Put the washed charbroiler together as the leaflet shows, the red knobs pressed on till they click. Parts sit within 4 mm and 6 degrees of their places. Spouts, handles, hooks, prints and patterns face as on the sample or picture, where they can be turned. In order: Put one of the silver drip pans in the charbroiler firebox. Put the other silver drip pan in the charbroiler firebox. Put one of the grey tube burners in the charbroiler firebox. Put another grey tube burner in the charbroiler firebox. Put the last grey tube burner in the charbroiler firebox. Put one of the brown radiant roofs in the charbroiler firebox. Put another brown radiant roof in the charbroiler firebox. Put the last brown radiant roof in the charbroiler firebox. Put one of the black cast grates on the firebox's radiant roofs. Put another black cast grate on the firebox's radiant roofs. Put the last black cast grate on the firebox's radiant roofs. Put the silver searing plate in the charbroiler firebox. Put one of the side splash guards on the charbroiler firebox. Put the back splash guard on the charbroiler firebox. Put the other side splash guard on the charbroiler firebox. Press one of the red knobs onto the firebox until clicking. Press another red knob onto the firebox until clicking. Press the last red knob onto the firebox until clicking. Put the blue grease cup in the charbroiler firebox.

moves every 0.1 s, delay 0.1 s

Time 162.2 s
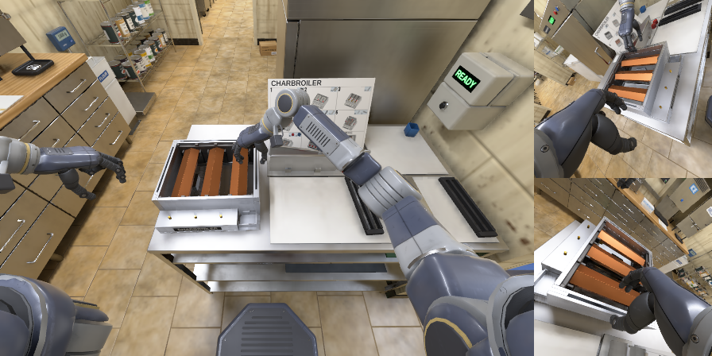C552 R492626362501600501402501519055t515512624i524582626m506582625r490541560l478540554e570596307 L401607322501600499435500424056t515489625i524418625m506418625r490460566l479461560e386604246 E500552

R563500491500528500500i500501500r500501503l500500502e542520467
R563499491499528500500r500500502e536518466
R564499492499528500500r500500502e530516466
R564500493500528499500l500500501e525514466
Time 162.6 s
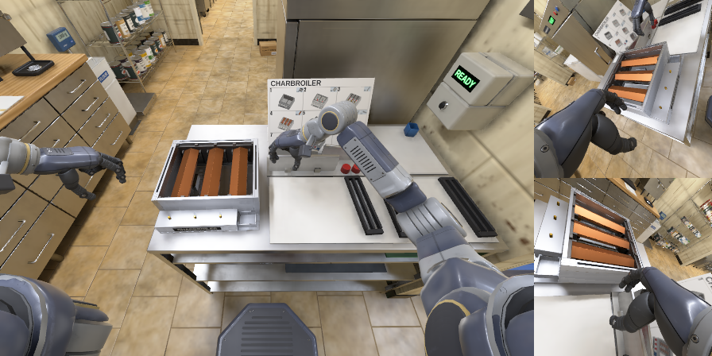C552 R519626359500600501418500558056t515511625i524582626m506582625r490541564l478540558e589605293 L400607323501600499435500424056t515489625i524418625m506418625r490460566l479461560e386604246 E500552

R564500493500529499500r500500501e520513467
R564500493499529500500e516511468
R564500492499528500500l501499501e513510470
R564500492500528499500e510508473
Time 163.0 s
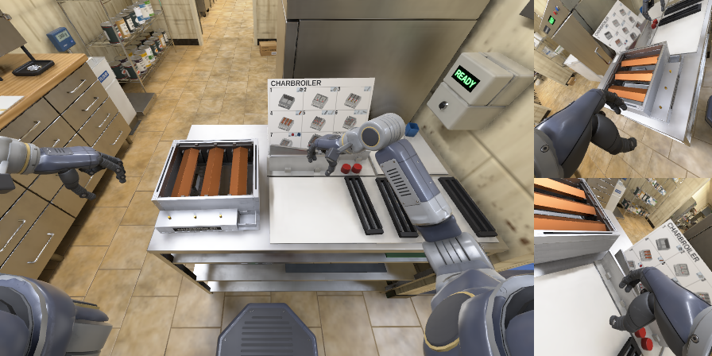C552 R547626356500600500451500587056t515511625i524583626m506582625r490540566l478540559e598612277 L401607323501600499435500424056t515489625i524418625m506418625r490460566l479461560e386604247 E500552

R563500493500528499500e508507476
R563499493499528499500e506504480
R564499493499528500500e505503482
R564500493500528500500e505502485
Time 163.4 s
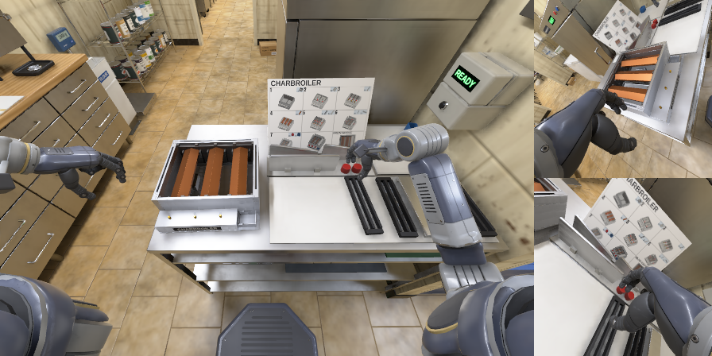C552 R575626354500600500492500600056t515511625i524583626m506582625r490540566l479539560e602615266 L401607323500600499435500424056t515489625i524418625m506418625r490460566l479461560e386604247 E500552

R564500492500529499500e505500488
R564499492500529499500e506497492
R563499493500528500500e506495496
R563499493500528500500e507494499
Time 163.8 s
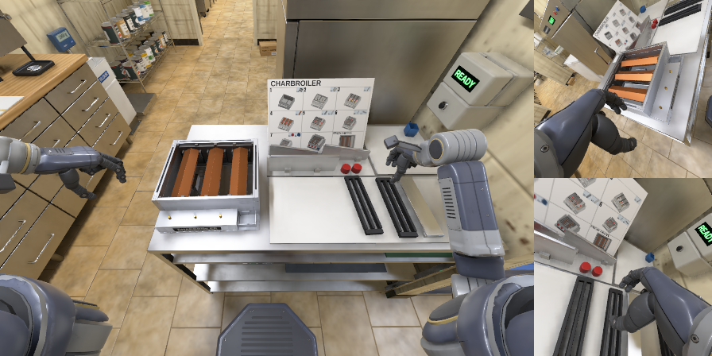C552 R603626351500600500536500593056t515511625i524583626m506582625r490540566l479539560e604615260 L400607323500600499435500424056t515489625i524418625m506418625r490460566l479461560e386604247 E500552

R563500493500528499500e508492502
R563501492500528499500e508490504
R563503492500529499500e508489506
R563511493500529499500e506489508
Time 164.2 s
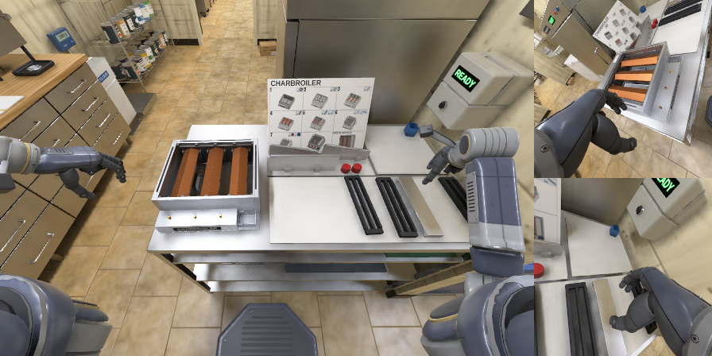C552 R631627348500600499572501570056t515511625i524583626m506582625r490540566l479539560e607612260 L400607323500600499435500424056t515489625i524418625m506418625r490460566l479461560e385604247 E500552

R563523493500528499500e504491510
R563535493501528499500e502492513
R561544493501528499500e501490518
R552543494500524499500e501486522
